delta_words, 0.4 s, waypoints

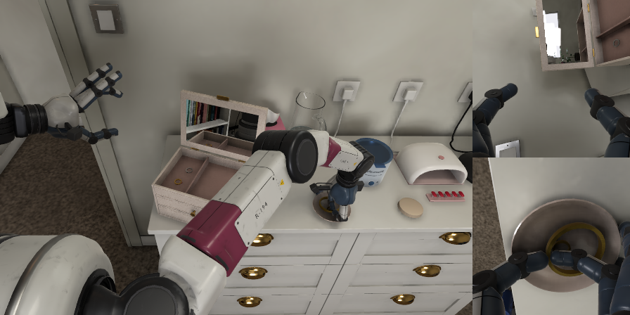R 323 795 624, -1 100 4, -13 -4 99, 1, tips 0 -12 128, 23 82 143, 0 7 131, -23 82 143. L -275 442 622, 72 33 62, -25 94 -21, 80, tips 0 49 145, 23 -102 129, 0 -48 147, -23 -102 129. Camera 808, 2 68 74, 100 -3 0

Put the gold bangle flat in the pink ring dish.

R right 1 down 1 near 3 tipaway 0 close 1t500501500i500509495m500498499r500508495 L right 0 close 1t500500500i500500499m500500500r500499499
